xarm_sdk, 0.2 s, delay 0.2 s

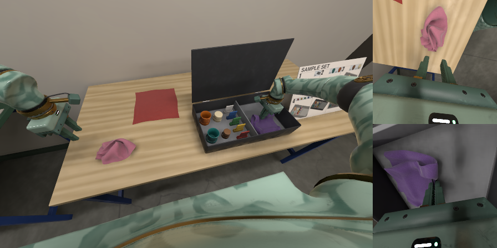R 454 -556 34, -7 0 -100, 100 -2 -7, 4. L 441 316 220, 0 0 -100, -100 3 0, 30. Base. Head -14 55. Camera 122 -17 606, 56 -14 -82, -24 -97 0
right.set_servo_cartesian([454.1, -555.8, 34.5, -175.7, 0.4, 88.8])
right.set_gripper_position(28)
left.set_servo_cartesian([440.5, 316.0, 220.0, -180.0, -0.1, -91.4])
left.set_gripper_position(230)
base.move(0.0, 0.0, 0.0)
head.move(-13.9, 55.0)

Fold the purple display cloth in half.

right.set_servo_cartesian([478.9, -556.7, 32.6, -175.9, 0.5, 88.9])
right.set_gripper_position(0)
left.set_servo_cartesian([440.3, 316.0, 220.0, -180.0, -0.1, -91.4])
base.move(0.2, -0.1, 0.0)
